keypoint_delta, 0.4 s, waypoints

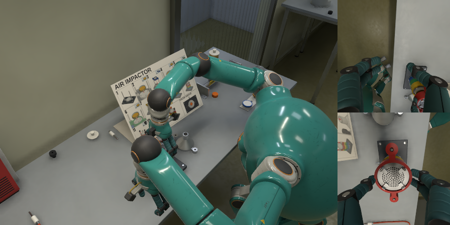R -30 804 675, 0 100 0, 75 0 -67, 72, tips 0 -47 145, 12 43 146, -12 42 147. L -53 763 442, 0 100 1, -74 0 67, 57, tips 0 38 145, 12 -36 146, -12 -37 147. Base. Camera 957, 0 68 73, 100 0 0

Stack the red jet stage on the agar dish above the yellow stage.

R500530500512501490490500510t500515499i500489499m500488499 L500500500497500503503500497t500500500i500500500m500500500 B500500500
